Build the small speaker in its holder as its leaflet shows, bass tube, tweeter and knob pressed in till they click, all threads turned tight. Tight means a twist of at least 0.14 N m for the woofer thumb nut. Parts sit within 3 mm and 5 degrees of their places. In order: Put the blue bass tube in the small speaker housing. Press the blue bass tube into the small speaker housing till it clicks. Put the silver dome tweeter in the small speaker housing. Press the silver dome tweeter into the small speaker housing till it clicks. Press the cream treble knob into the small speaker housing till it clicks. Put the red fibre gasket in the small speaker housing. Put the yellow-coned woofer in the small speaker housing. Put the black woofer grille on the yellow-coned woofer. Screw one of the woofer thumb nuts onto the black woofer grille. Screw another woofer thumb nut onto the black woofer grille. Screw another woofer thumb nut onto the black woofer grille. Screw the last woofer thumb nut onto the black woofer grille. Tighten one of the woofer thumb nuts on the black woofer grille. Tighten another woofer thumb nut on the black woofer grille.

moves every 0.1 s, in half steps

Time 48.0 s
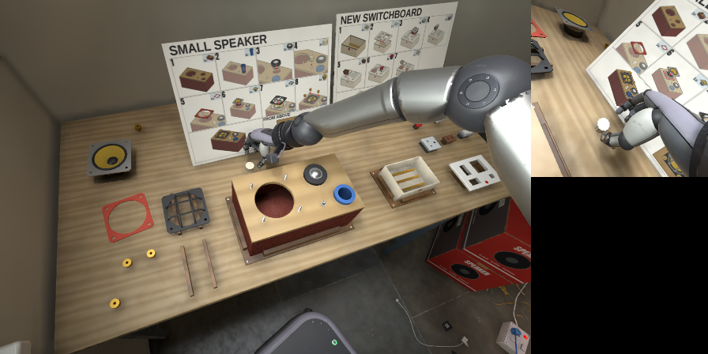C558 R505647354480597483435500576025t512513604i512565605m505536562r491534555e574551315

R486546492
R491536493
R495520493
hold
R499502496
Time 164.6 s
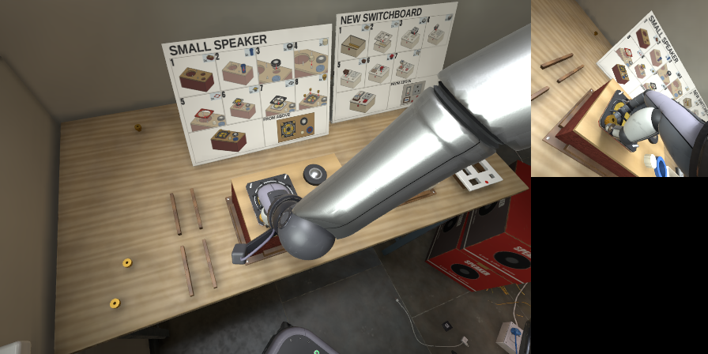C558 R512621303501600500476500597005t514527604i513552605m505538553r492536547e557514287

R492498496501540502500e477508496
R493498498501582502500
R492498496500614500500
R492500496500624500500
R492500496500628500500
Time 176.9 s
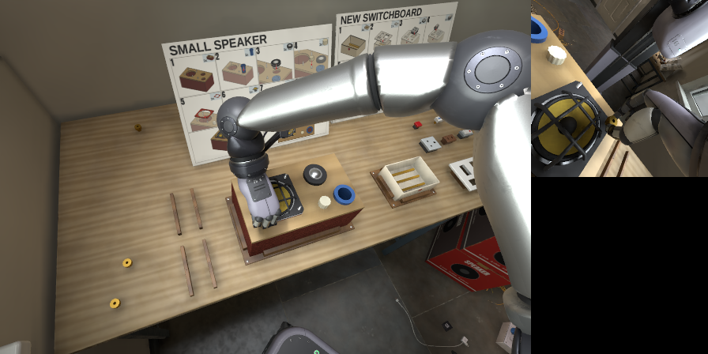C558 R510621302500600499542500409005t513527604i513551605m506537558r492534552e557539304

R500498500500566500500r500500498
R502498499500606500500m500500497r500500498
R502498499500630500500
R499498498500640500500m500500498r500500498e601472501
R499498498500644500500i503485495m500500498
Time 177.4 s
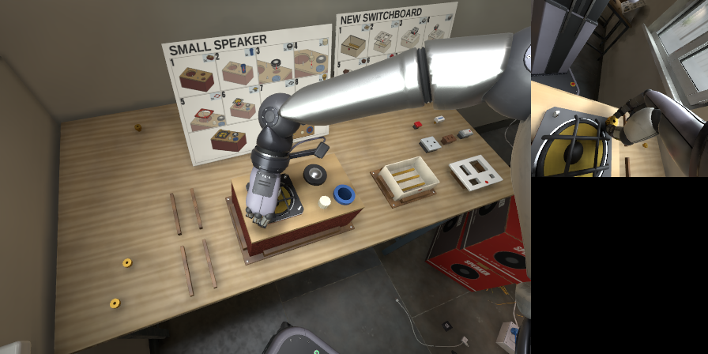C558 R511622303500600501467500406005t511527604i513551605m506537555r492534549e571536306

R499498498498644501500
R499498498499644503500t503514496m500501498r500501498
R499498498499642503500
R501498497501642502500t505515495
R501498497500642500500
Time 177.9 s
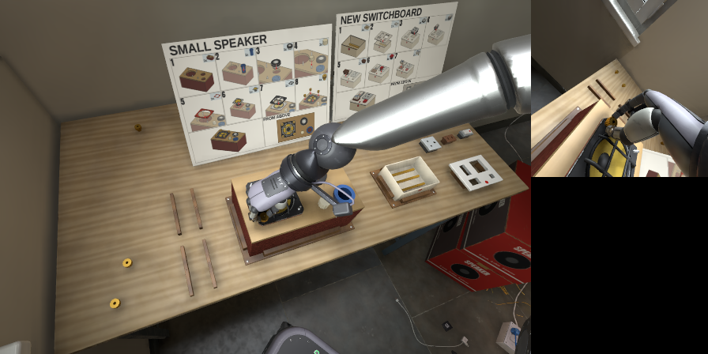C558 R510621303500600500402500478006t511526604i515550605m506538552r492535547e583526301

R501498497500642500500t506517494i501488495r500501500e452432450
R501498497500642500500
R501498497502642499500
R501500497501642497500e385460442
R501500496501642497500
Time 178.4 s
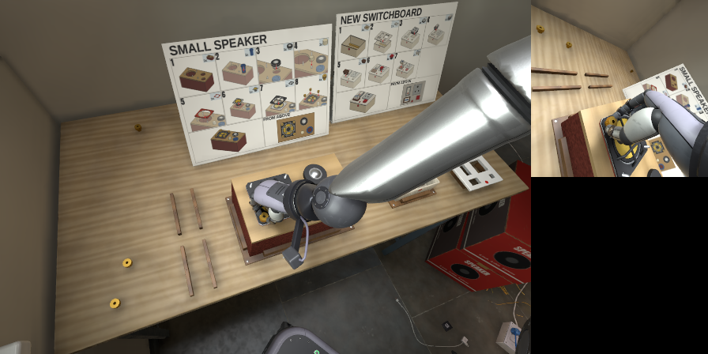C558 R511621303499600499430500571006t512526604i514551605m506538552r492536547e569514290

R501500496501642497500e378484434
R498500494502642499500
R498500494502642499500
R495500493502642499500
R495500493499642498500
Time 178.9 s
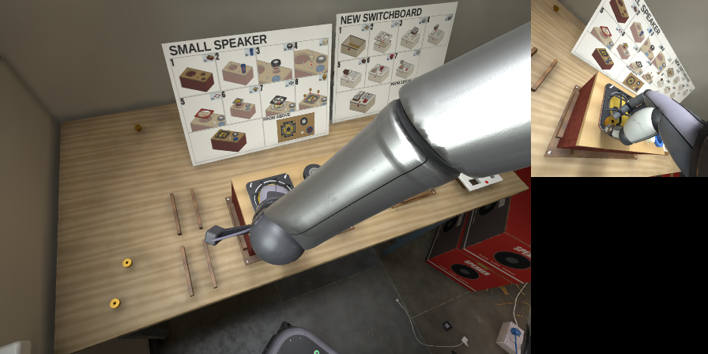C558 R511621303500600501523499597006t513526604i514550604m506538552r492536547e548514280

R495500493497642499500
R495500493497618499500
R495500493497574499500
R495500493498534501500
hold
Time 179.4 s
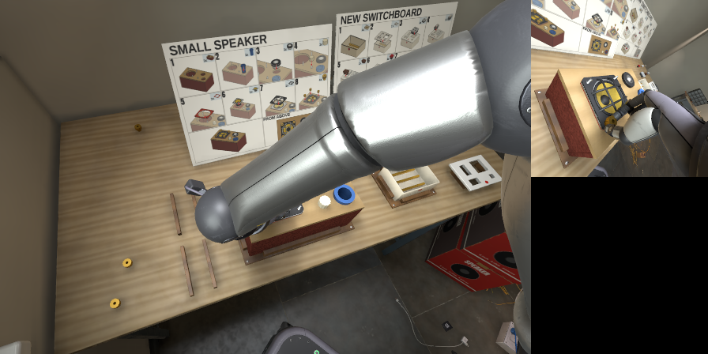C558 R511621302501600500576499565006t514526604i514551605m506538552r492536547e541520282

hold
hold
R497498497500500500500
Rt503515495
R497498499500476500500t501507498i500493498
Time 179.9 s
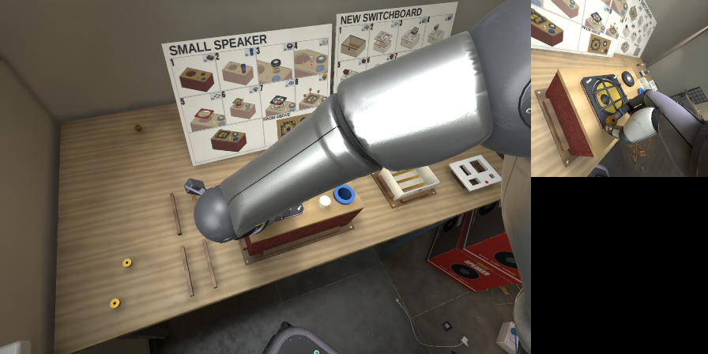C558 R511621302501600500576500565005t514527604i514552605m506538552r492536547e541521282

R497498499500434500500t500499500i500499500
R500498500500394500500t500498500i500501500
R499498498500370500500t500498500i501502500
R499498498500360500500
R501498496500358500500i501500500
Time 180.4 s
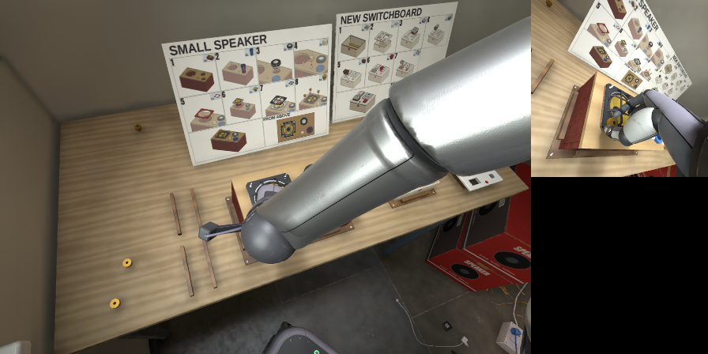C558 R510621303500600501509499600010t514524604i514554605m506538552r492536547e547514280

R502500495500358500500
R502500495499358498500i500499500e601494548
R502500495499358498500
R502500495500358500500
R501500496501356502500
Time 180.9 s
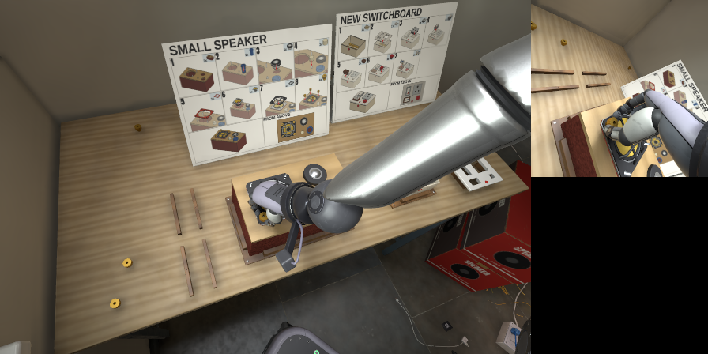C558 R510621303500600500420500560009t514524604i514553605m506538552r492536547e566513288

R501500497501356502500
R502500499500358500500t500499500
R503500501502358499500
R503500503502358499500e541576553
R502500506500358500500t500501500i500501500
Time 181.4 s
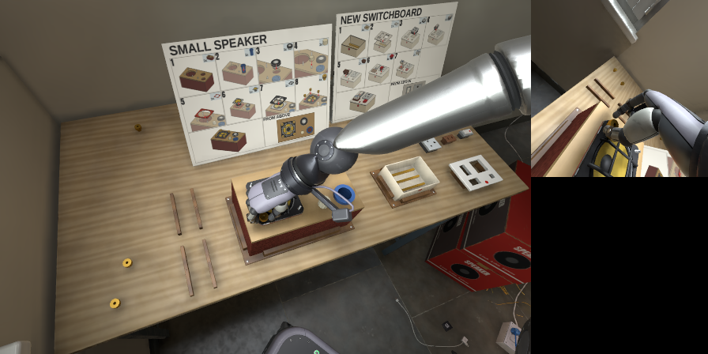C558 R510621302500600500407500464010t514523604i514553605m506538552r492536547e583525300

R502500506500358500500
R501498504500360500500e446558533
R501498502500360500500
R499498498498358501500t499500500m500500502r500500501
R499498496497358499500t499499500i499501500m500499505r500499504
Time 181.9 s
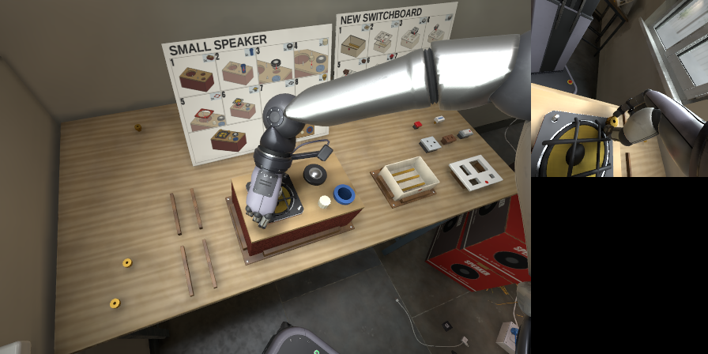C558 R511622303499600501481501402010t514524604i514554605m506538553r492536548e573537307

R499498496497358499500r500499504
R498498494497382499500i499502500m499500505r500499505
R498498494497426499500t499499500m499500505r500499504
Rm500500502r500499503
R501498497500488500500m500500502r500500502
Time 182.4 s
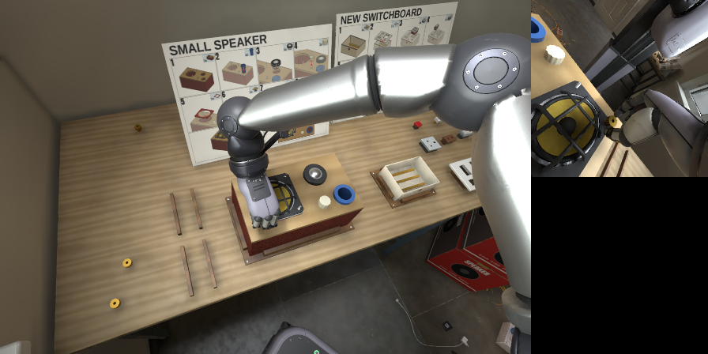C558 R510621302500600499542499409012t513523604i513557605m505537560r492534554e558540305

Rm500500502
hold
hold
Rt500503500i500497500
Ri500496500
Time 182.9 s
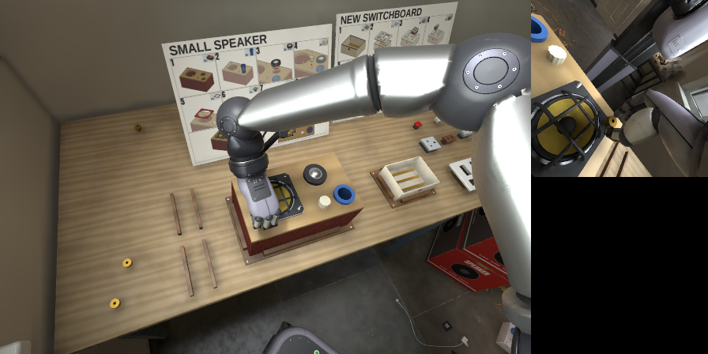C558 R510621302500600499543499410010t513524604i513556605m505537562r492534555e558540305

Rt500503500i500496500
Rt500499500
Rt500503499i500497499
Rt501508498i501492497m500500497r500500498
R501500497500508500500t501506498i501495498
R501500497500546500500t501506499i501495499r500500498
R502498499502588499500m500500497r500500498
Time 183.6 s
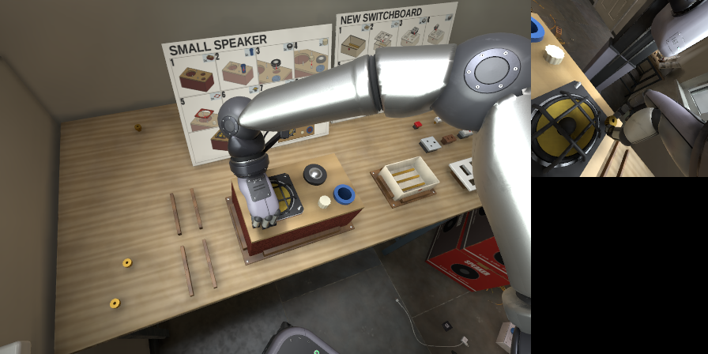C558 R510622302500600499537499407006t513525604i513552604m505537559r492534553e559540305

R502498499500622500500t501507499r500500498
R502498499500636500500t501508498i500493498m500500497r500500498
R501498497500642500500t502509497i501491497m500500497r500500498
R501498497500642500500t503510497i502489496r500500498
R499498496498642501500t503512497i502488496m500500498r500500498e581454477
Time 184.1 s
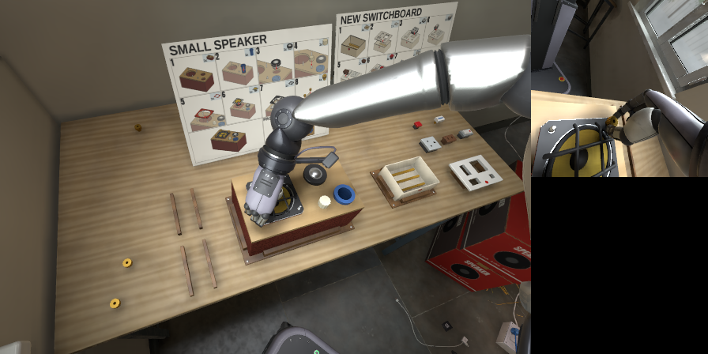C558 R511622303500600501449501414005t512526604i513552605m505537555r492534550e578536307

R499498496499642503500t503514496i502487495m500501498r500500498
R501498496499644503500t504515495i502487495r500501498
R501498497500644500500t504516495
R501498497500644500500
R501498497500644500500e425426440
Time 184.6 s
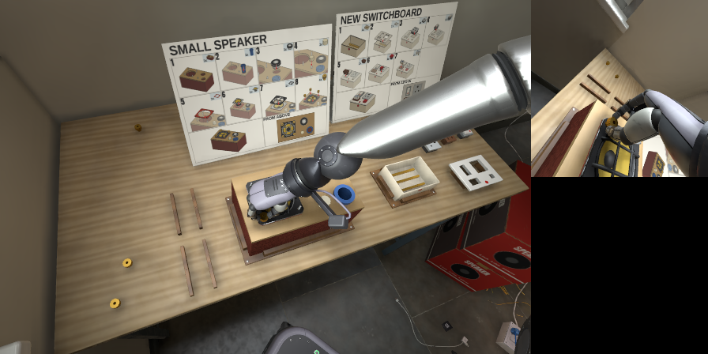C558 R510622303500600499400500498006t510526604i514550604m505538553r492535548e581522298

R503498497502644499500t506516495r499501499
R503498497502644499500e383450430
R503498497503642497500
R502498495503642497500e368474414
R502500495504642499500t507516494i501489496
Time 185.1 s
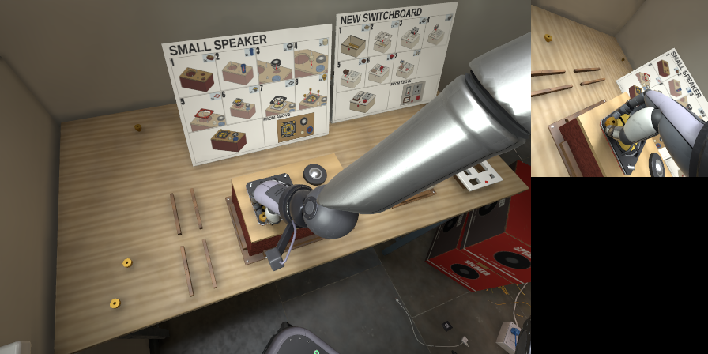C558 R511621303500600499445500584006t511526604i514550604m505538553r491536547e559511283

R501500496502642499500
R500500494502642499500
R497498492500642500500
R497500492499642498500
R497500492497636499500
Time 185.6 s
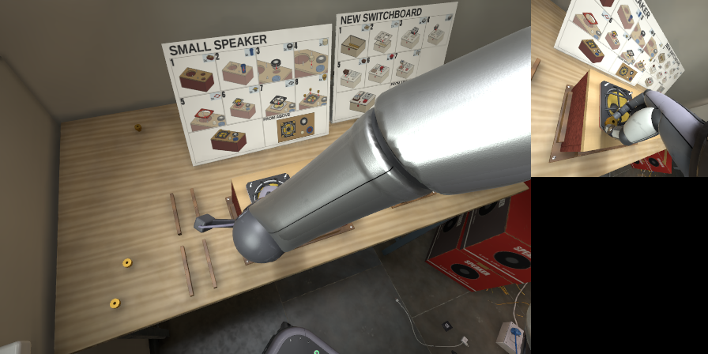C558 R511622303500600501542499591006t513526604i514550604m505538553r491536547e542515276

R497500492497598499500
R497500492497556499500
hold
Rt503510497i500492497m500500499
R499498496t503511497i501490497
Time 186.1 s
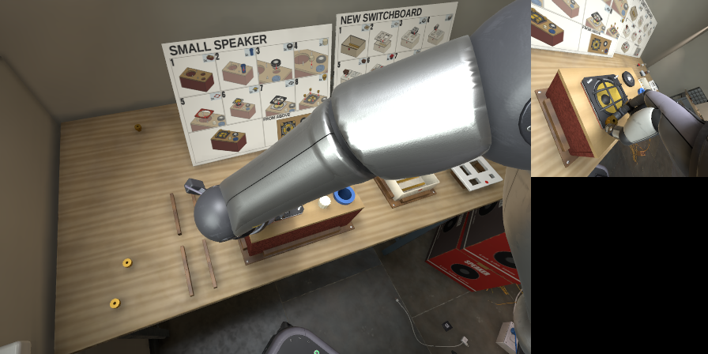C558 R511622303501600500576500565006t514527603i513552605m505538553r491536547e539520279

Rt503512496i501487496
Rt502506498i501493498
Rt500499500i501500500m500500501
Rt500498500i500501500
Rt500498500i500502500
R499498498500476500500
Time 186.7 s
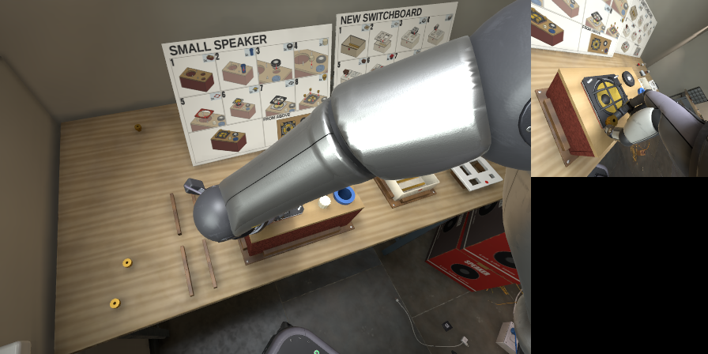C558 R511622302501600500576500565009t513525603i513555605m505538553r491536547e539520279

R499498498500432500500
R500498500501392502500
R501498497503370501500t500499500i500499500m500500501r500500501
R501498497500362500500i500500499m500499503r500499503
R502498495499360498500t500499501i500501500
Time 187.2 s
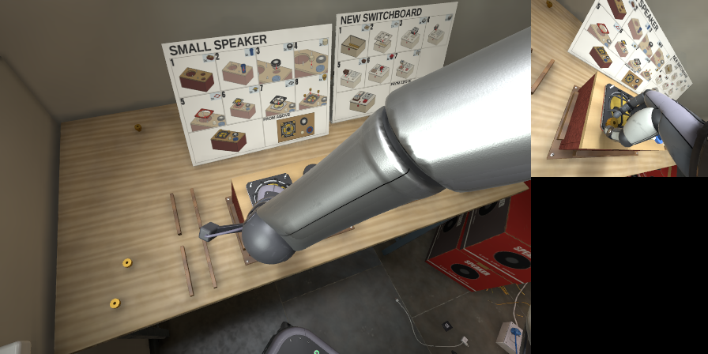C558 R511621303500600501509499600010t513523604i513555605m505537555r491535549e544513276

R502500495499358498500i500501500m500500502
R502500493499358498500m500500501
R502500493500356500500
R501500496500356500500m500500502r500499502
R501500496501358502500t499499500m500501503r501499504
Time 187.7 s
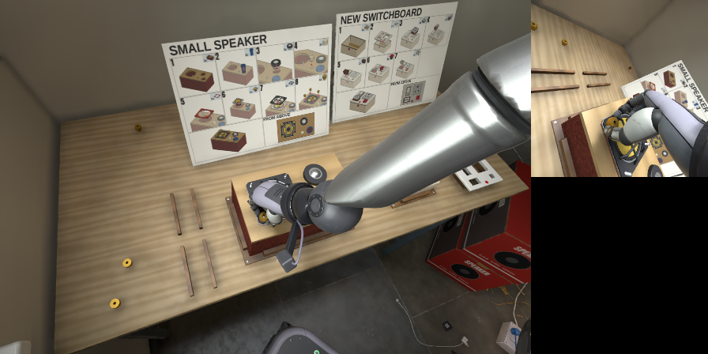C558 R510622303500600500420500560011t513523604i513556605m505537557r491534551e563512286

R501498497501358502500i499501500r501499504
R502498499501358502500m500500502r500500503
R501500502503358501500m500500502r500500502e589586568
R501500504503358501500
R501500504500358500500m500500502r500500501
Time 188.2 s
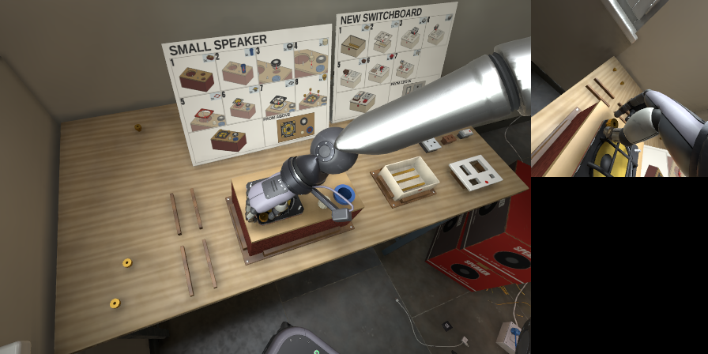C558 R510622302499600500407500464013t513522604i512557605m506537560r492534555e584526301

R501498502500358500500
R503498501500358500500
R502498499500358500500m500499501
R501498497497358499500
R501498496497358499500
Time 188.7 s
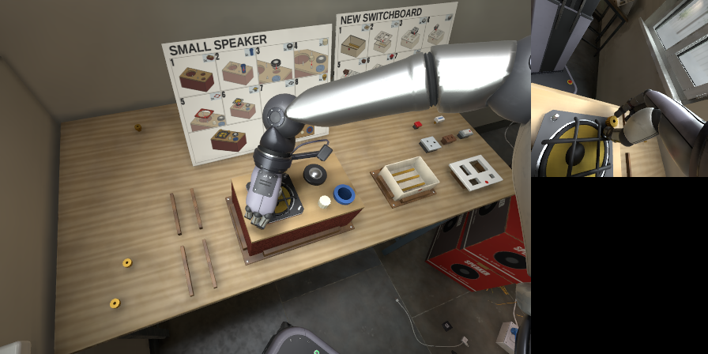C558 R511622303499600501481500402012t513522604i512557605m506536562r492534555e574539308

R501498496497358499500
R499498496497382499500
R499498496499426498500
R499500496500466500500
hold
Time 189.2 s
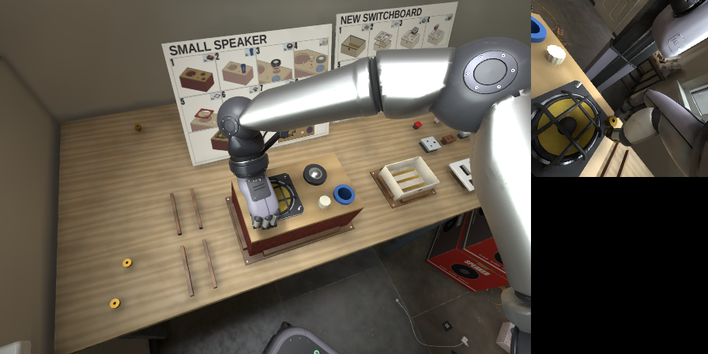C558 R510622303500600499542499409012t513522604i512557605m506536562r492534555e559541306

hold
hold
Rt500504500i500497500
Ri500496500
Rt500504500
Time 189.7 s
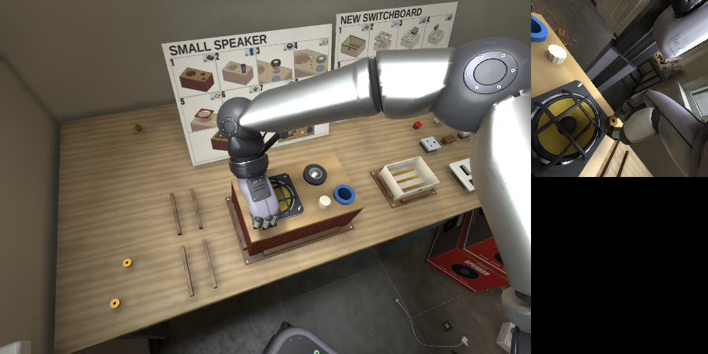C558 R510622302500600499543500410008t513525605i513554605m506536562r492534555e559541306

Rt500499500i500496500
Rt500504499
Rt501509498i501493498m500500498r500500498
R501498497500506500500t501508498i501495498m500500497
R501498497500534500500t501509498i501494498r500500498
R501498497500566500500t501509498i501494498m500500497r500500498
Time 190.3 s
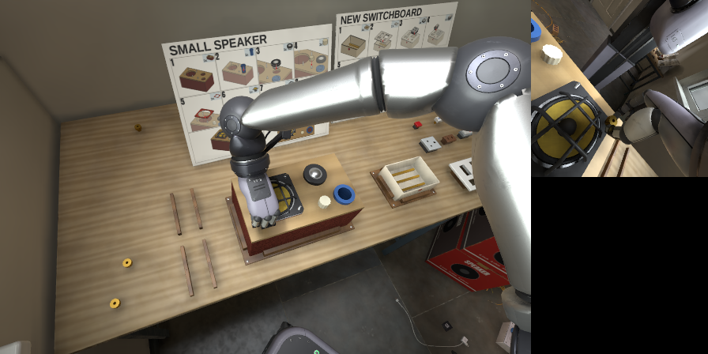C558 R510622303500600500534500406006t512526604i513552605m506536559r492534553e560541306

R501498497500590500500i501493498r500500498
R501496497500596500500t502509497m500500497r500500498
R501498497500572500500t503508498i501494499r500500498
Rt504510498i501492498m500500497r500500498
R501498497500516500500t505511497i501491497r500500498
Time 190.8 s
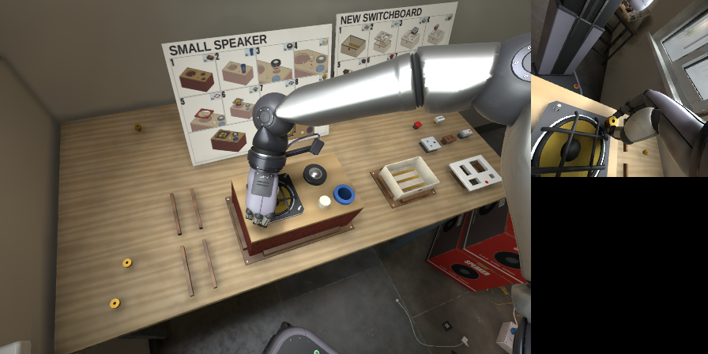C558 R510622303499600500485500401005t510527604i513551605m506537555r492534550e571540308

Rt506513496i501490496m500500498r500501498
Rt507515495i502488496m500501498r500501498
R503498497t506516494i502487495
Rt503508498i501493498m499500500
Rt500499500i500499500m500499501r500499501
Rt500498500i500501500
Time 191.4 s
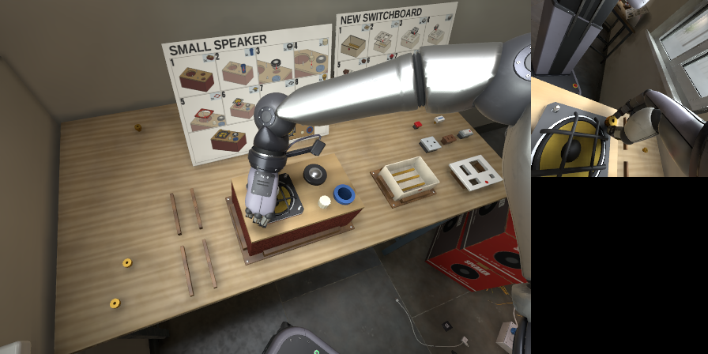C558 R510622303499600500483500401006t509526604i513552605m506537554r492534548e572540308

Rt501497500i500503500
R501498497500500500500t501497500i500504500
Rt502495500i500505500m500500502r500500502
Rt502496500m500500505r500500504
Rt502497500m500500505r500500505
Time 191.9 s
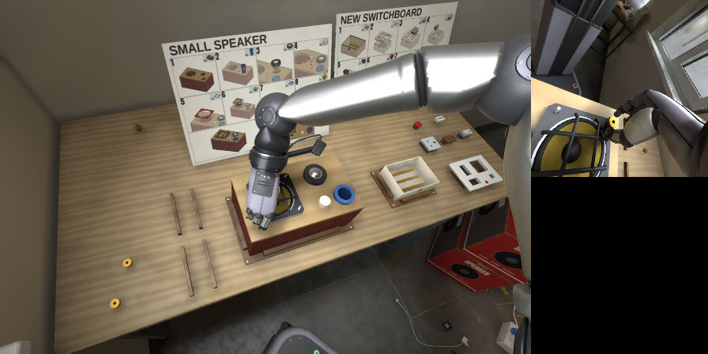C558 R511622303499600500483500401013t511521604i513557605m506536557r492534552e572540308

Rm499500505r500500504
Rt502499500i500501500m499500504
R499500498500486500500m500500502
R499500498500464500500m500501501r500500501
R499500498500442500500
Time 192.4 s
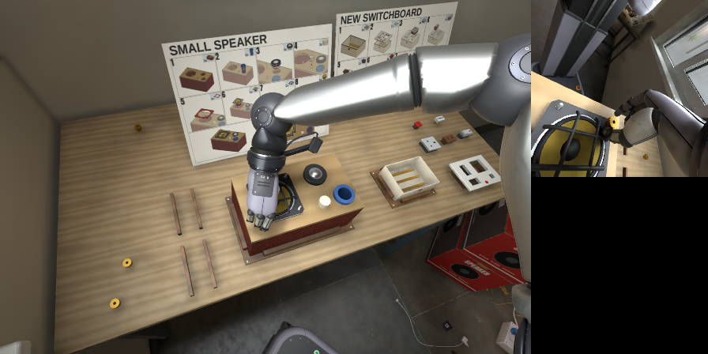C558 R511622303499600500494500400014t514521604i513559605m505536562r492534555e570540308

R499498498500430500500m500500501
R499498498500438500500t499499501m500500501
R499498496500460500500
Rt498498501
R499500498
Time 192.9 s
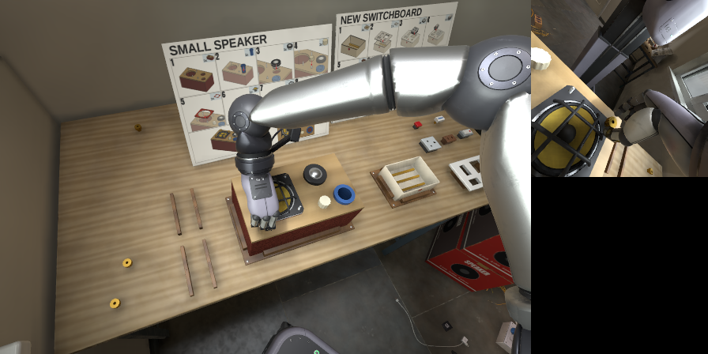C558 R511621302499600499526500403014t513521605i513559605m505536562r492534555e563541307

Rt498497500
hold
hold
Rt501498500
hold
hold
R502498499
Rt502498500
hold
hold
Rt502498501
Rt503498501
R502500499
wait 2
Rt502505500i500496500
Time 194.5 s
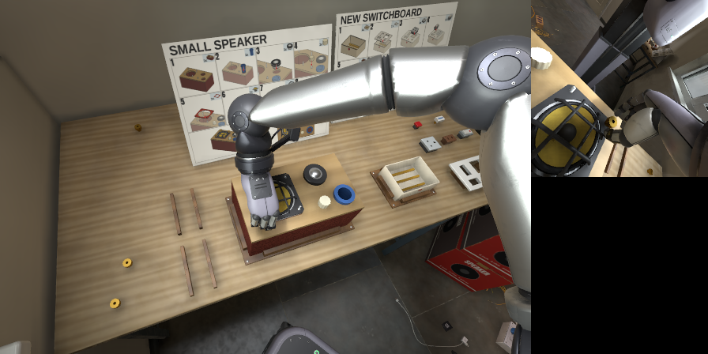C558 R511621303499600499527500404015t511520604i513559605m505536562r492534555e563541307

Rt501505500
Rt501505500
Rt500504500i500496500
Rt500504500
Rt500499500i500496500
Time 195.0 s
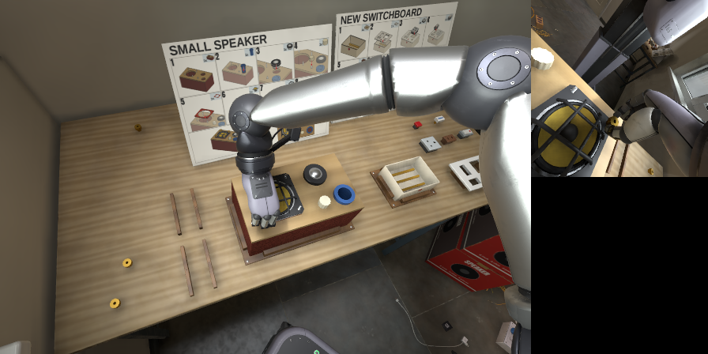C558 R511622303500600499526500404007t513525605i513553605m505537562r492534555e563541307

Rt500501500i499500500
Rt502519493i503484494m500500499r500500499
Rt504535482i506469483m500500497r500500497
Rt507543471i509461472
Rt507542472m500500497
Rt507541473m500500497r500500498
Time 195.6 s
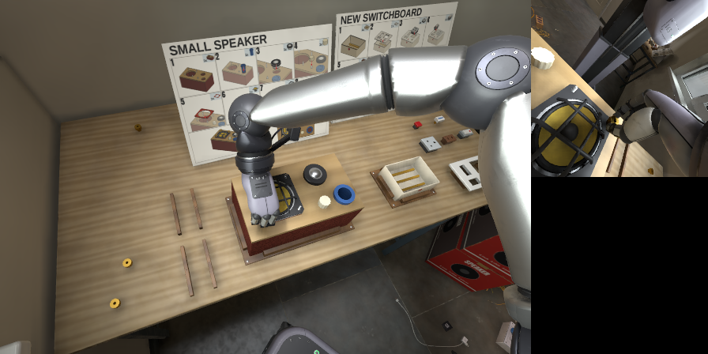C558 R511622303500600499526499404003t513529604i513552605m505537559r492534552e562541307

Rr500500498
Rm500500497r500500498
hold
Rm500500497r500500498
hold
R501496496502508499500
R498496494502516499500m500501498r500501498
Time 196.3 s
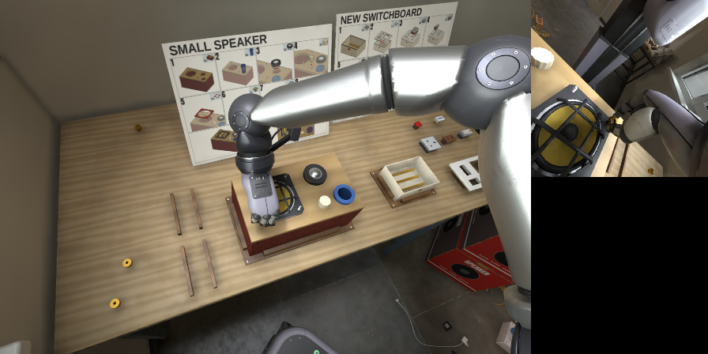C558 R511622303500600500526500403003t513529604i513551605m505537554r492534549e563541307

R498496494502522499500
R498496494500524500500
hold
R499496496500510500500r500501499
hold
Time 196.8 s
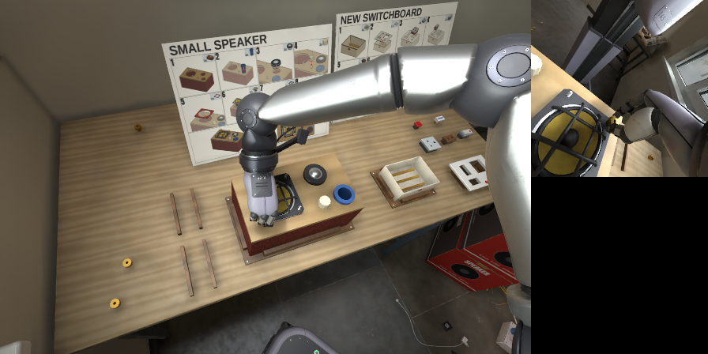C558 R511622303500600500513500401003t511529604i514551605m505538553r492535547e565541307

hold
hold
R498498494500508500500
R496498495500516500500
R496496495500522500500
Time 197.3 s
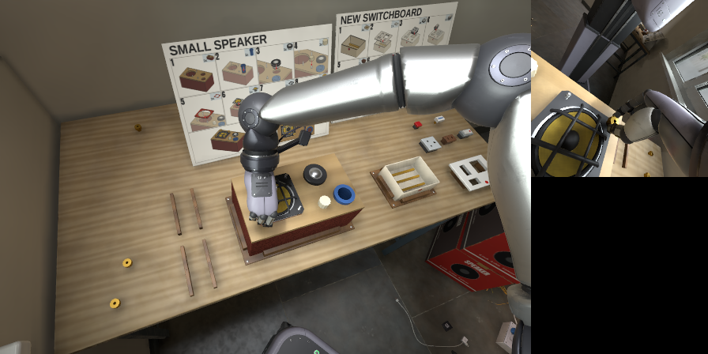C558 R511622303501600500508500400003t510529604i514551604m505538553r492536546e566541307

R496496495500522500500
R496496495500516500500
Rt511541472i508462473
hold
R496496495501502502500
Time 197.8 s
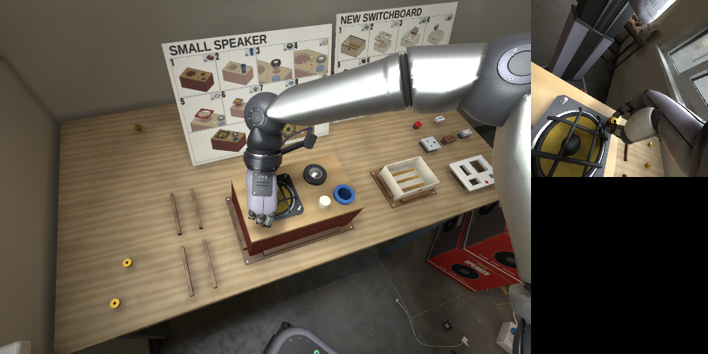C558 R511622303501600500499500400003t509529604i514551604m505538553r492536546e567540308

hold
hold
hold
R494496496500508500500t512541472
R494496496500516500500
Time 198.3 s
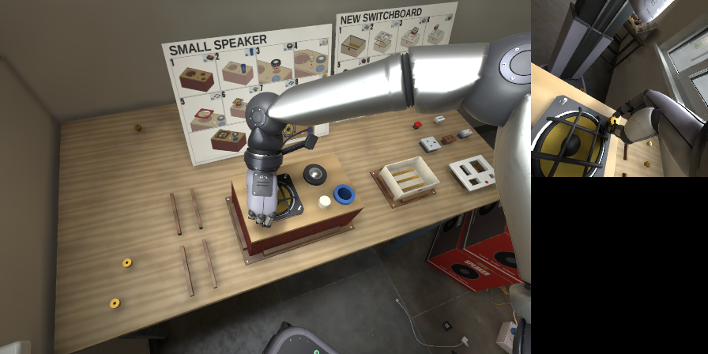C558 R511622303500600500497500400003t510529604i514551604m505538553r492536546e568540308

R494496496500522500500
R494496496500524500500
Rt513541472i508463474
hold
hold
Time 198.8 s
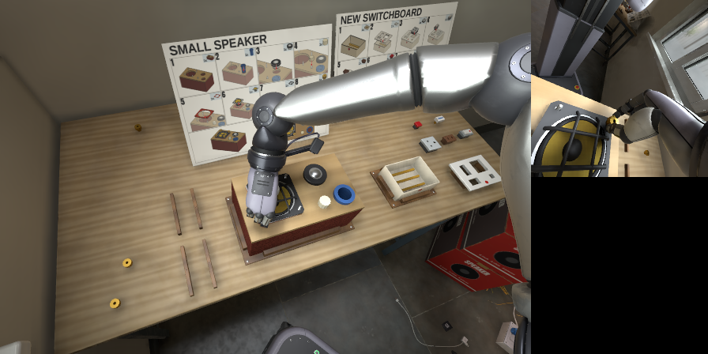C558 R511622303501600499486500401004t513528604i514551604m505538553r492536546e570540308

hold
hold
hold
R499498496503512501500
R499498496502522499500
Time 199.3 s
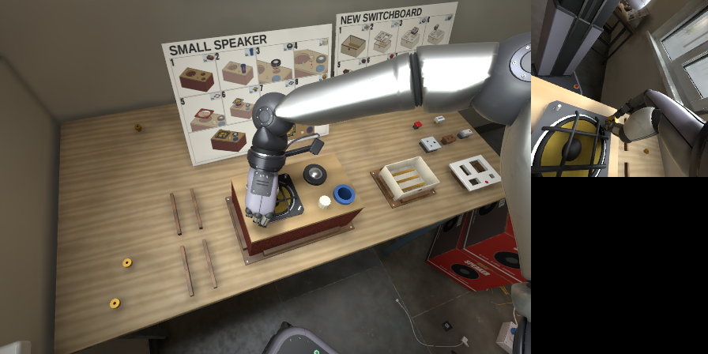C558 R510622303500600500483500402004t516528604i513551604m505538553r492536546e571540308

R499496496500530500500
R499496496500534500500
R499496496500534500500
R499496496500532500500
R501496496500524500500t502541472
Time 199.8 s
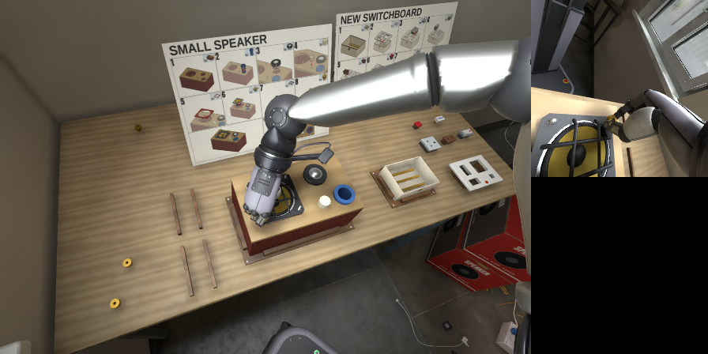C558 R510622303501600500462500408003t520529604i513551604m505538552r492536546e575539308

hold
hold
R500496494t500540473
hold
hold
R500496494500510500500
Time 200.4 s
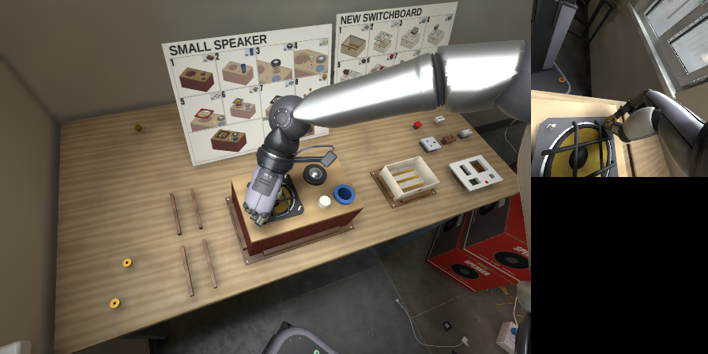C558 R510622303501600500458500409003t519529604i513551604m505538552r492536546e577538308

R500496494500520500500
R500496494500528500500t500540473i509462473
R500496494500532500500
R500496494500534500500
R498496494500532500500
